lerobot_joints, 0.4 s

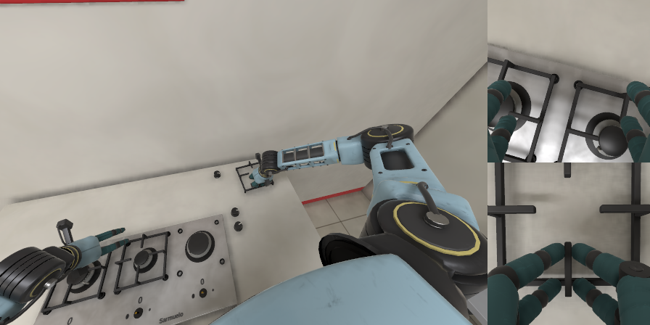R joints 74 64 -109 104 -128 50 -22, 485 -321 44, 34 -6 -94, -18 -98 0, 4, tips 19 -10 131, 19 10 131, -19 11 131, -19 -15 131. L joints 18 67 -39 127 -143 69 -36, 459 269 135, 50 0 -87, 0 -100 0, 102, tips 19 59 131, 19 -59 131, -19 -59 131, -19 59 131. Torso joints 830. Base. Camera 122 -38 669, 59 -33 -74, -48 -87 0
{"right_j1.pos": 74.0, "right_j2.pos": 64.2, "right_j3.pos": -108.7, "right_j4.pos": 103.5, "right_j5.pos": -127.9, "right_j6.pos": 50.2, "right_j7.pos": -22.2, "right_grip.pos": 3, "right_thumb_x.pos": 18.9, "right_thumb_y.pos": -10.1, "right_thumb_z.pos": 131.1, "right_index_x.pos": 18.6, "right_index_y.pos": 9.8, "right_index_z.pos": 131.1, "right_middle_x.pos": -18.6, "right_middle_y.pos": 11.5, "right_middle_z.pos": 130.5, "right_ring_x.pos": -18.6, "right_ring_y.pos": -15.1, "right_ring_z.pos": 130.5, "left_j1.pos": 17.9, "left_j2.pos": 67.2, "left_j3.pos": -39.2, "left_j4.pos": 127.3, "left_j5.pos": -142.9, "left_j6.pos": 69.3, "left_j7.pos": -36.4, "left_grip.pos": 91, "left_thumb_x.pos": 18.6, "left_thumb_y.pos": 58.9, "left_thumb_z.pos": 131.0, "left_index_x.pos": 18.6, "left_index_y.pos": -58.8, "left_index_z.pos": 131.1, "left_middle_x.pos": -18.6, "left_middle_y.pos": -59.2, "left_middle_z.pos": 131.1, "left_ring_x.pos": -18.6, "left_ring_y.pos": 59.4, "left_ring_z.pos": 131.4, "t1.pos": 830.1, "forward.pos": 0.0, "left.pos": 0.0, "turn_left.pos": 0.0}

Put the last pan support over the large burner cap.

{"right_j1.pos": 74.4, "right_j2.pos": 64.6, "right_j3.pos": -108.5, "right_j4.pos": 104.1, "right_j5.pos": -127.6, "right_j6.pos": 50.7, "right_j7.pos": -22.4, "right_grip.pos": 2, "right_thumb_x.pos": 18.9, "right_thumb_y.pos": -8.6, "right_thumb_z.pos": 129.9, "right_index_x.pos": 18.6, "right_index_y.pos": 5.2, "right_index_z.pos": 129.4, "right_middle_x.pos": -18.6, "right_middle_y.pos": 3.6, "right_middle_z.pos": 129.0, "right_ring_x.pos": -18.6, "right_ring_y.pos": -12.1, "right_ring_z.pos": 129.6, "left_j1.pos": 18.0, "left_j2.pos": 67.2, "left_j3.pos": -39.2, "left_j4.pos": 127.2, "left_j5.pos": -142.8, "left_j6.pos": 69.3, "left_j7.pos": -36.5, "left_grip.pos": 91, "left_thumb_x.pos": 18.6, "left_thumb_y.pos": 59.1, "left_thumb_z.pos": 130.9, "left_index_x.pos": 18.6, "left_index_y.pos": -58.9, "left_index_z.pos": 131.1, "left_middle_x.pos": -18.6, "left_middle_y.pos": -59.6, "left_middle_z.pos": 130.8, "left_ring_x.pos": -18.6, "left_ring_y.pos": 59.3, "left_ring_z.pos": 131.5, "t1.pos": 830.1, "forward.pos": 0.0, "left.pos": 0.1, "turn_left.pos": 0.0}
